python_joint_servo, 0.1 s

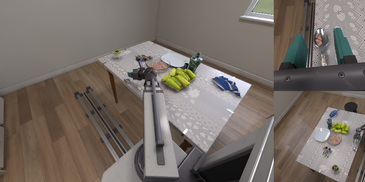R joints 41 23 23 58 -53 111, 549 -277 108, 90 10 -43, 11 -99 0, 47. Torso joints 476. Base. Camera 17 119 598, 54 -44 -72, -64 -77 0
arm.servo_j([0.723, 0.023, 0.023, 1.007, -0.920, 1.937])
arm.gripper.move(0.047)
torso.move(0.476)
base.move(0.000, 0.000, 0.000)

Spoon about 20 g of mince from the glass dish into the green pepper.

arm.servo_j([0.726, 0.023, 0.023, 1.027, -0.917, 1.924])
torso.move(0.448)
